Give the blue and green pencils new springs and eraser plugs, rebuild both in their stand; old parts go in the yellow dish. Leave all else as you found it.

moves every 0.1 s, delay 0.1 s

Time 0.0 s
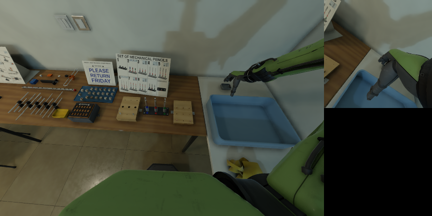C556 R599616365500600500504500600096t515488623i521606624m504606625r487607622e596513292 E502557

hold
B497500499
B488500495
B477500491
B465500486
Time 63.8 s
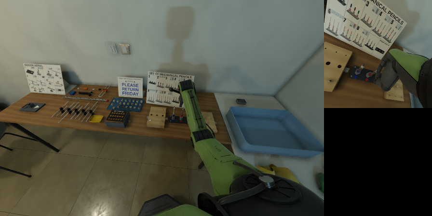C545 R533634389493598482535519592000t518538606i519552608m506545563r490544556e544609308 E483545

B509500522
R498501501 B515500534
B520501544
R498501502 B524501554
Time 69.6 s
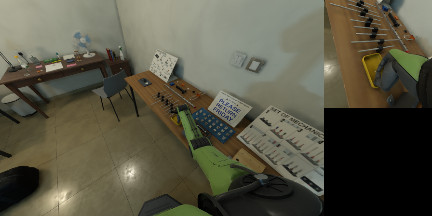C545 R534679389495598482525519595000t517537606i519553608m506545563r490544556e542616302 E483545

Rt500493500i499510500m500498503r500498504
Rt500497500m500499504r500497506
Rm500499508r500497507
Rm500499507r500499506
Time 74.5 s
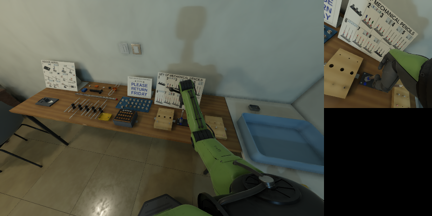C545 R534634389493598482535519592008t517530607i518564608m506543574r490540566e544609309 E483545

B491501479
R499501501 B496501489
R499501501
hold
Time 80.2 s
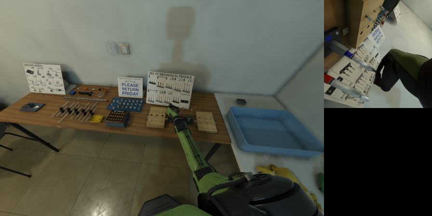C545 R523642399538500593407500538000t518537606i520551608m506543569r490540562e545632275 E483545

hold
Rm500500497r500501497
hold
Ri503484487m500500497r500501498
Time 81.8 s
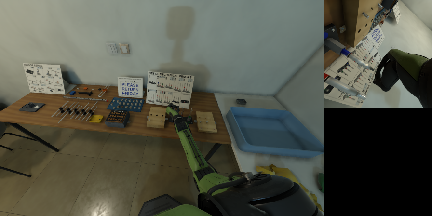C545 R523639398538499593407499538000t518537606i519551608m506544563r490542556e546632274 E483545

R500500500
hold
R500499499
hold
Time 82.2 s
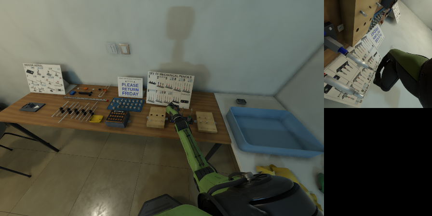C545 R523638398538500592408500538000t518537606i519551608m506544563r490542556e546632274 E483545

R500500500
hold
hold
R500497500t501515491i503485489m500501500r500501500
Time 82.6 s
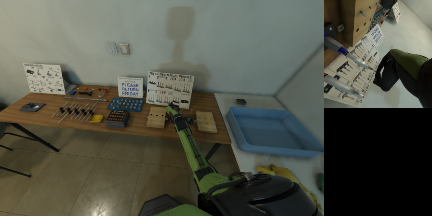C545 R523638398538500592408500538000t518537606i519551608m506544563r490542556e546632274 E483545

R500494500499500500500t501514492i503486490
R500491500492502502500t501513493
R500489501483504504500i503487491
R499488502477507506500t501512493
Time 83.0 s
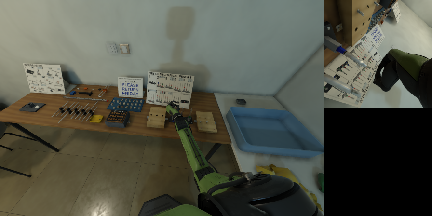C545 R523636398539505592408501539000t518537606i519551608m506545563r490543556e546631275 E483545

R499492501473509507500i503488491
R500494501471511509500
R501495501472513510500t500511494
R503496501474514511500
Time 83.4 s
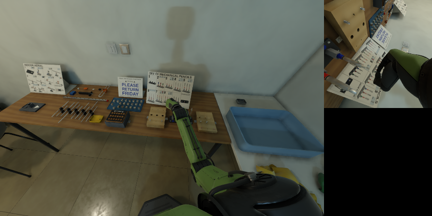C545 R523634399547541578413507548000t518537606i519551608m506545563r490543556e543628284 E483545

R503499500475516512500
R504499500477518513500
R504499501479520513500
R504499501482522514500
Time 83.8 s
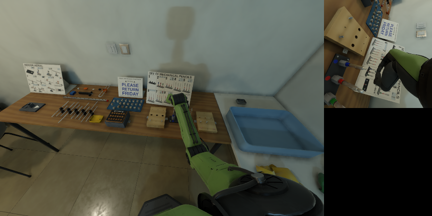C545 R524634398551573546424513564000t518537606i519551608m506545563r490543556e538620297 E483545

R503499500484524514500
R503499500487525514500
R504499500489526514500
R504500500492528514500
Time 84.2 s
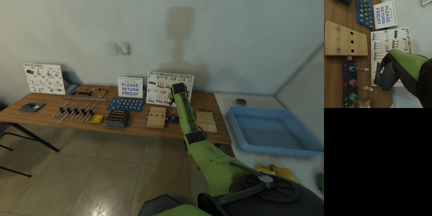C545 R526634396544589510446517582000t518537606i519551608m506545563r490543556e536611308 E483545

R504500500494529514500
R504500500496529513500
R504499499497529513500
R504499499499529512500
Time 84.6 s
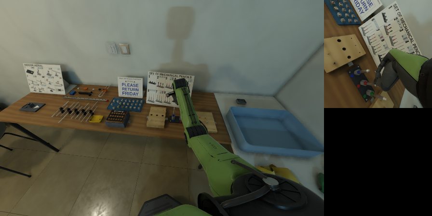C545 R527634395524596486480519596000t518537606i519551608m506545563r490543556e537606312 E483545

R505500498500529512500
R507501497501526510500
R508500496501520507500
R506499497501511504500
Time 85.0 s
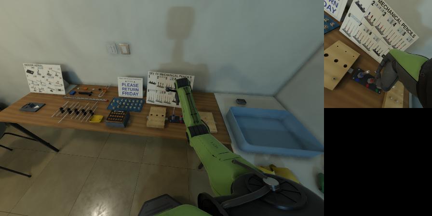C545 R528635394500598481517519597000t518537606i519551608m506545563r490543556e540606312 E483545

R502500499
hold
R499500500500500500500
hold
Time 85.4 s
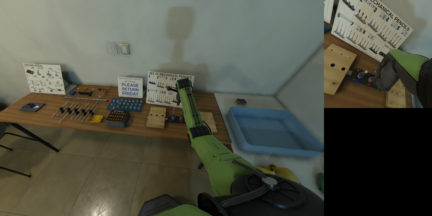C545 R529635394495598482526519595000t518537606i519551608m506545563r490543556e541606311 E483545

hold
R500500500 B502500506
B507500515
B512500528
R498501502 B517501538
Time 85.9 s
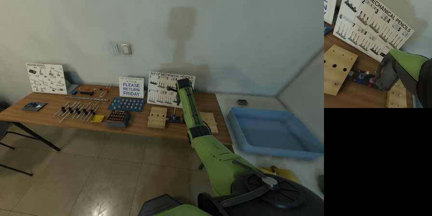C545 R529634394495598482527519595000t518537606i519551608m506545563r490543556e540606312 E483545

B521501549
R498500501 B525501556
B528502563
B531502571
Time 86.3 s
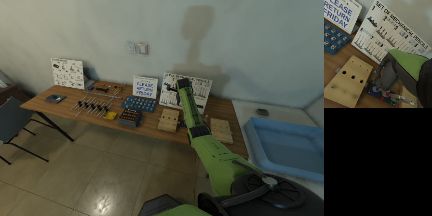C545 R529634394494598482526519595000t518537606i519551608m506545563r490543556e540606311 E483545

B534502575
B535502578
R499500500 B536503581
B535503582
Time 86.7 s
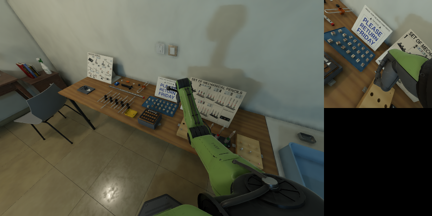C545 R529634394494598482526519595000t518537606i519551608m506545563r490543556e540606311 E483545

B535503579
B533503575
B532502570
B529502564
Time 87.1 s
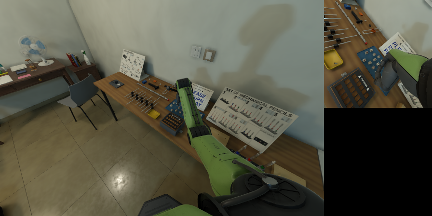C545 R529634394495598482526519595000t518537606i519551608m506545563r490543556e540606311 E483545

R500499499500500500500 B525502557
B521502550
B517501538
R501499498 B513501527
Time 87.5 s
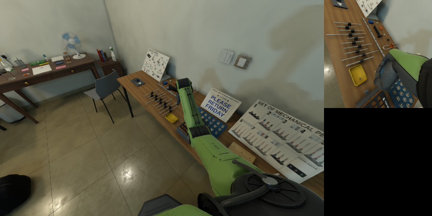C545 R529635394495598482526519595000t518537606i519551608m506545563r490543556e541606311 E483545

B508501517
R502500499
hold
hold
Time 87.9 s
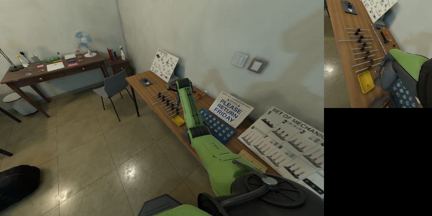C545 R529635394495598482526519595000t518537606i519551608m506545563r490543556e541606311 E483545

hold
hold
hold
hold
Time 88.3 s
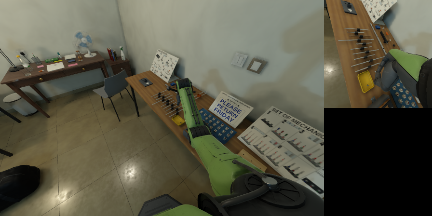C545 R529635394495598482527519595000t518537606i519551608m506545563r490543556e541606311 E483545

Rt500510495i503487490
hold
hold
R500509500 B500500500
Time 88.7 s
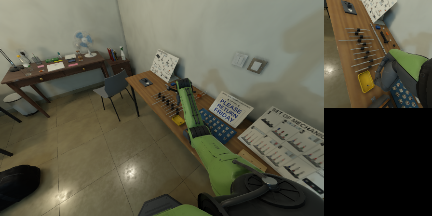C545 R529634394495598482526519595000t518537606i519551608m506545563r490543556e541606311 E483545

R501519499500500500500
R503534499
R503543499
R503550499500499500500
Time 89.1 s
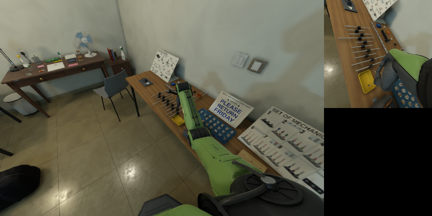C545 R530642394495598482527519595000t518537606i519551608m506545563r490543556e541608310 E483545

R502548500500498500500
R502542499500498500500
R501533499501498500500
R501524500
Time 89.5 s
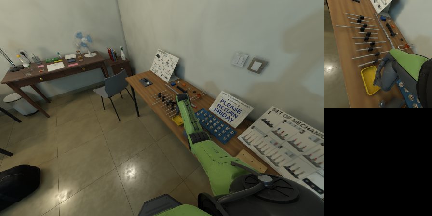C545 R531662393495598481525520595000t518537606i519551608m506545563r490543556e541612307 E483545

R500515500500499500500
R500507500
hold
hold
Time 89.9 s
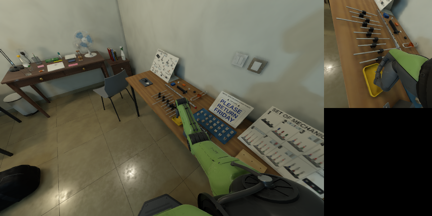C545 R531669393496598481523519595000t518537606i519551608m506545563r490543556e540612306 E483545

hold
R500506500500499500500
R500513500
R499518500500498500500
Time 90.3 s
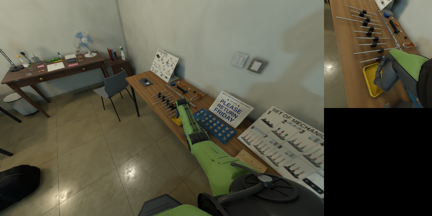C545 R531671393496598481522519596000t518537606i519551608m506545563r490543556e540612307 E483545

R499519500
R499515500501498500500
R500510500t500508496i502490492
R500506500t500503499i501496498
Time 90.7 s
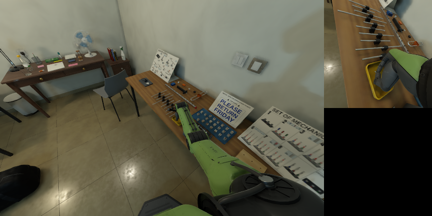C545 R531678394496598482520519596000t518537606i519551608m506545563r490543556e539611307 E483545

Rt500499500i500501500
Rt500498500i499502500
Rt500496500i499504500
Rt500495500i499504500
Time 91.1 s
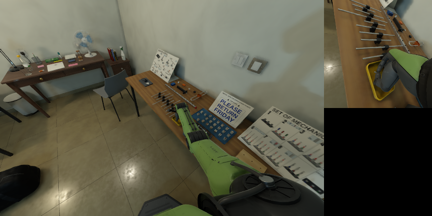C545 R531679394496598482520519596000t518536606i519553608m506545563r490543556e539611308 E483545

Rt500493500i499510500m500498503r500498504
Rt500497500m500499506r500499505
Rr500499505
Rm500500506r500499505
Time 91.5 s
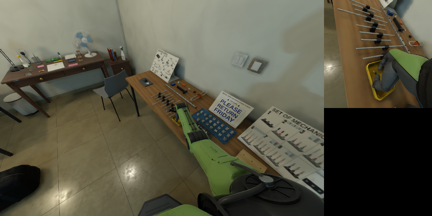C545 R531679394496598482520519596008t518530606i518562608m506544567r490542560e539611308 E483545

Rm500500506r500499505
Rr500499504
Rm500500503
hold
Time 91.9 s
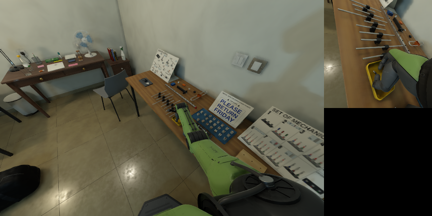C545 R531679394496598482520519596008t518530606i518563608m506544574r490541565e539611308 E483545

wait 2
R500492500500501500500
R500483500
R500472500500502500500
R500463499500503500500
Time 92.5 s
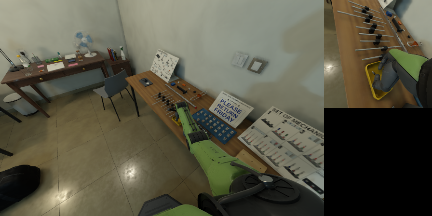C545 R531676394496598482521519596008t518530606i518563608m506544574r490541566e540611307 E483545

R500455500499504500500
R500451500499504500500
R500449501500503500500
R500452500500503500500
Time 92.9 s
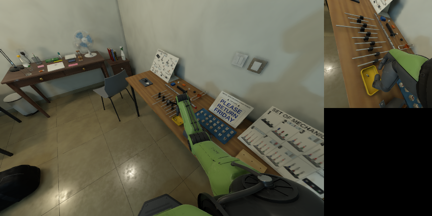C545 R531658394495598482526519595008t518530606i518563608m506544574r490541566e541612307 E483545

R500457500
R500464500499501500500
R500473500499501500500
R500480501
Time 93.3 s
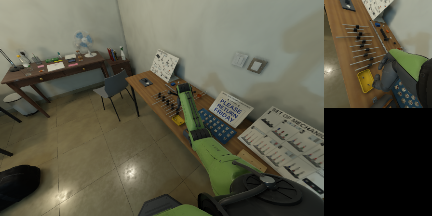C545 R531640394495598482528519594008t518530606i518563608m506544574r490541566e542608310 E483545

R500489500
hold
hold
hold
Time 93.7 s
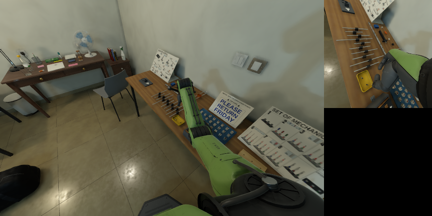C545 R531634394494598482529519594008t518530606i518563608m506544574r490541566e542606311 E483545

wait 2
B498500494
B493500485
B488500473
R502499498 B483501463
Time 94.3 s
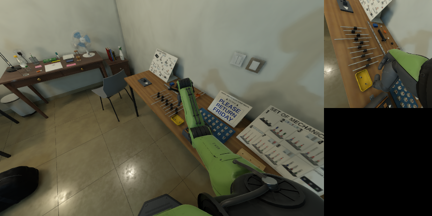C545 R531635393495598481529519594008t518530606i518563608m506544574r490541566e542606310 E483545

B479501452
R501499499 B475501445
B472501438
R500499499 B469502431
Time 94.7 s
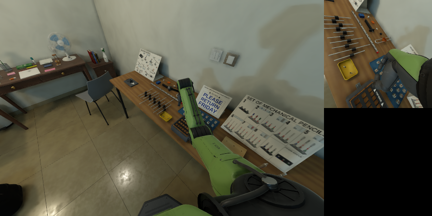C545 R531635393495598481529519594008t518530606i518563608m506544574r490541566e542606311 E483545

R501499499 B467502424
B465503421
B464503420
B464503420
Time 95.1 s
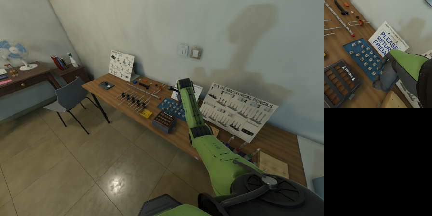C545 R531634394495598482529519594008t518530606i518563608m506544574r490541566e542606311 E483545

B465503422
B467503424
B469502429
B471502435
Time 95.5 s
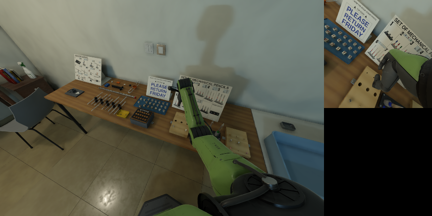C545 R531634394495598482529519594008t518530606i518563608m506544574r490541566e542606311 E483545

R499500500500500500500 B474502442
B478502450
B482501460
R499501501 B486501470
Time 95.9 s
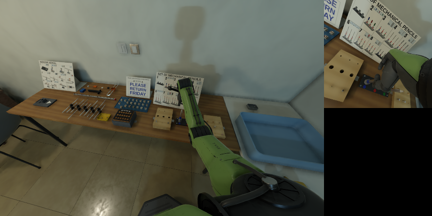C545 R531634394494598482529519594008t518530606i518563608m506544574r490541566e541606312 E483545

B491501480
B497501490
R499500501
hold
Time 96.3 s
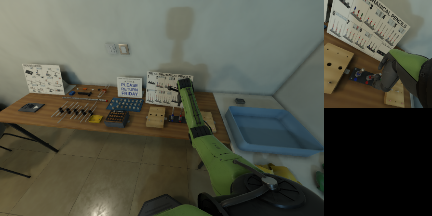C545 R531634394494598482529519594008t518530606i518563608m506544574r490541566e542606312 E483545

hold
R500500499
hold
hold
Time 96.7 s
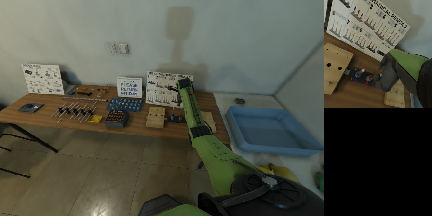C545 R531634394494598482529519594008t518530606i518563608m506544574r490541566e542606311 E483545

hold
hold
hold
R504499495500502500500 B500500500
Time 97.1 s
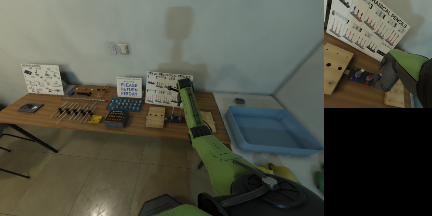C545 R531635394494598482529519594008t518530606i518563608m506544574r490541566e542606311 E483545

R509498490500505500500
R516498484501508499500
R521497479502510499500
R525497474503511498500
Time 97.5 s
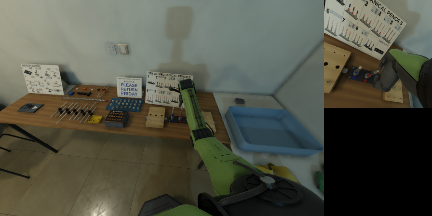C545 R534634390494598483535519592008t518530606i518563608m506544574r490541566e545609309 E483545

R527496473503512498500
R524497476502512498500
R520497481500512499500
R515497486499511500500
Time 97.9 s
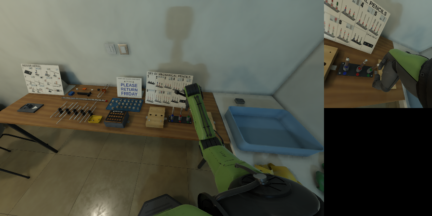C545 R545633380494599488551513585008t518530606i518563608m506544574r490541566e554615301 E483545

R511498490499509500500
R505499494
hold
hold
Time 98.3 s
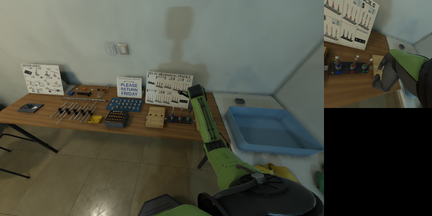C545 R549632375492599488561514578008t518530606i518563608m506544574r490541566e558615299 E483545

hold
Rt504502501i499503501m500500501
Rt524514502i498518508m499502517r500499507
Rt542531495i501550507m497527545r498508534
Rt544547482i507569492m496578545r495549554
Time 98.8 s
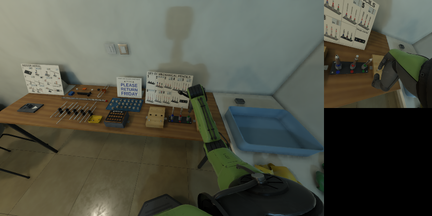C545 R549632375492599488561514578007t524533608i517568611m506543577r490540567e558615299 E483545

Rt524555470i509556485m499600517r492594533
Rt496549469i508529485m501585484r492596499
Rt490529479i504510492r498561477
Rt495510491i502502498m501512489
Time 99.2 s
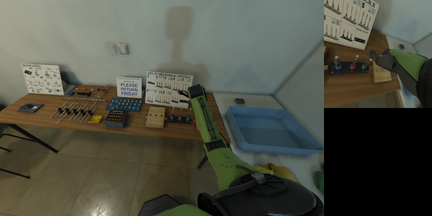C545 R550632375492599488561514578032t568591582i524637603m504639615r482623615e558615299 E483545

Rt498497504i502493506m500477515r502495504
Rt494488514i502482514m500420518r503446522
Rt484482519i503477517m501393480r506403498
Rt476480515m501417443r507407457
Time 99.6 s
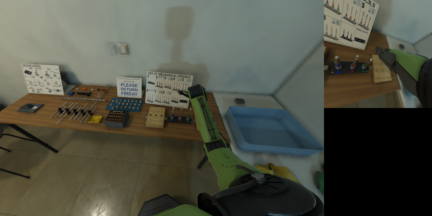C545 R549632375492599488561514578014t558598580i527632608m504623622r483629611e558615299 E483545

Rt479489507r504446441
Rt488496499i500492504
Rt496497501m500500492
Rt500497503r500501494
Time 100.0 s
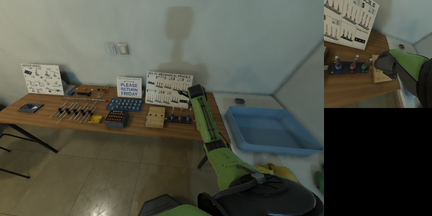C545 R549632375492599488561514578000t533581593i529615620m505540566r490536565e558615299 E483545

R501503500t500497502
R501509500
R501517499500499500500
R500525499
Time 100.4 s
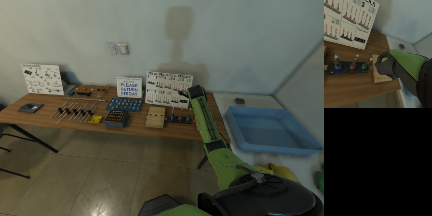C545 R550633375492599488561514578000t533579595i529610622m505540564r490537559e559616298 E483545

R500527499500498500500
R500524499500498500500
R500518500
R500513500500499500500
